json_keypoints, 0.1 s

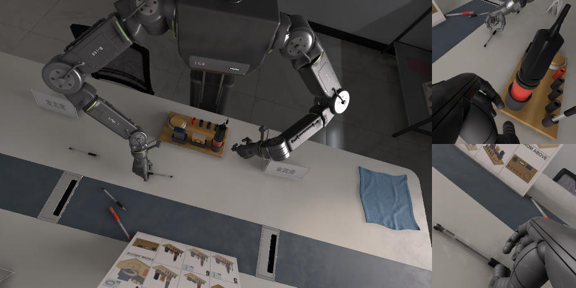R 401 -236 18, 1 20 -98, 100 -5 0, 9, tips 14 24 91, 15 54 92, 5 37 62, -8 34 56, -18 33 50. L 260 141 152, -69 -13 -71, -51 78 36, 11, tips 14 -23 90, 15 -56 91, 5 -36 62, -8 -33 56, -17 -33 50. Base. Camera 623 -45 935, -40 10 -91, -7 99 14
{"right": {"points": [399.8, -260.0, 135.9, 386.2, -235.4, 18.3, 415.4, -236.8, 18.3], "thumb": [14.5, 23.8, 90.7], "index": [15.0, 54.4, 91.5], "middle": [4.8, 36.9, 62.0], "ring": [-8.3, 34.0, 55.5], "little": [-17.9, 33.0, 50.4]}, "left": {"points": [342.9, 156.5, 236.7, 251.7, 153.3, 157.3, 267.5, 129.3, 146.1], "thumb": [14.3, -22.7, 90.5], "index": [14.5, -55.9, 91.4], "middle": [5.5, -36.3, 61.9], "ring": [-8.0, -33.4, 55.8], "little": [-17.5, -32.9, 49.8]}, "base": [0.0, 0.0, 0.000]}

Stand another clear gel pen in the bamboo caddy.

{"right": {"points": [399.3, -259.5, 117.3, 386.2, -235.1, -0.3, 415.3, -236.6, -0.3], "thumb": [14.5, 23.8, 90.8], "middle": [4.8, 37.0, 61.5], "ring": [-8.3, 33.6, 54.8], "little": [-17.7, 33.0, 50.5]}, "left": {"points": [343.0, 156.5, 236.6, 251.7, 153.5, 157.3, 267.6, 129.3, 146.0], "thumb": [14.3, -22.5, 90.5], "middle": [5.5, -36.3, 62.0], "ring": [-8.0, -33.3, 55.8], "little": [-17.3, -32.9, 49.8]}, "base": [0.1, 0.0, 0.000]}
